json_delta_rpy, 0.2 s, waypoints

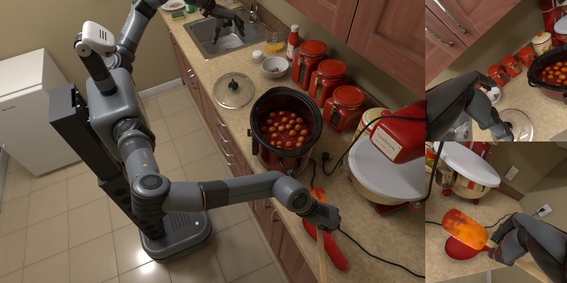R 525 -641 1067, -1 0 -100, 85 -53 -1, 11, tips 17 31 123, 24 57 125, 6 59 124, -13 42 56. L 543 66 1335, 0 0 -100, -100 0 0, 96, tips 17 13 122, 29 -106 123, 6 -107 125, -13 -40 67. Camera 201 -859 1904, 13 62 -77, 93 -36 -13

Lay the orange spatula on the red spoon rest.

{"right": {"position": {"x": 25.6, "y": -33.5, "z": -78.0}, "rotation": {"roll": 0.2, "pitch": 0.0, "yaw": 21.6}, "grip": 0.00, "thumb": {"thumb_x": 1.5, "thumb_y": 13.2, "thumb_z": -3.8}, "index": {"index_x": -1.0, "index_y": -8.1, "index_z": -3.0}, "middle": {"middle_x": 0.0, "middle_y": -4.6, "middle_z": -2.1}, "ring": {"ring_x": 0.1, "ring_y": 0.0, "ring_z": -0.1}}, "left": {"position": {"x": 1.0, "y": 0.3, "z": -0.5}, "rotation": {"roll": 0.0, "pitch": 0.1, "yaw": 0.0}, "thumb": {"thumb_x": 0.0, "thumb_y": -0.3, "thumb_z": 0.1}, "ring": {"ring_x": 0.2, "ring_y": 0.7, "ring_z": 0.2}}}
